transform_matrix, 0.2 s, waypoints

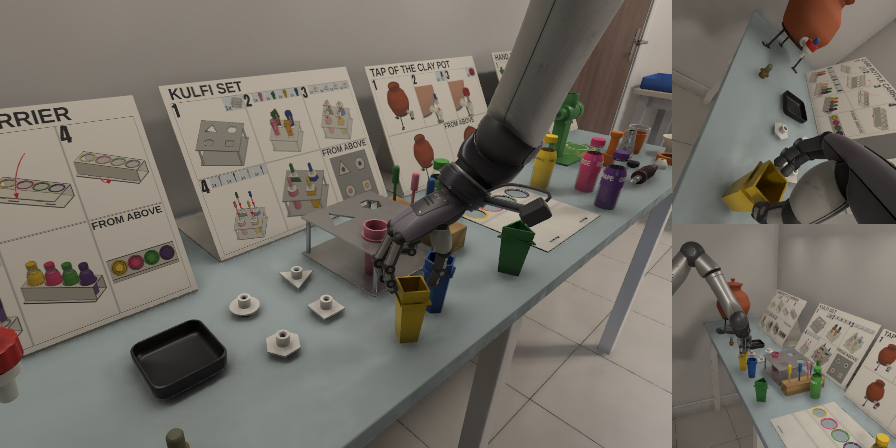R 316 -429 90, 0 0 -100, 98 20 0, 39, tips 13 12 105, 20 64 106, 5 64 105, -8 34 55. Base. Camera 389 27 399, 5 -89 -46, -100 -6 2
matrix: -0.199 0.980 -0.004 0.316 0.980 0.199 0.003 -0.429 0.003 -0.004 -1.000 0.090; gripper: 0.039; thumb: 0.013 0.012 0.105; index: 0.020 0.064 0.106; middle: 0.005 0.064 0.105; ring: -0.008 0.034 0.055
base: 0.000 0.000 0.000

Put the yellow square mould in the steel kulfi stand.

matrix: -0.197 0.980 -0.004 0.316 0.980 0.197 0.002 -0.429 0.002 -0.003 -1.000 0.083; gripper: 0.031; thumb: 0.013 0.016 0.105; index: 0.020 0.059 0.106; middle: 0.005 0.059 0.105
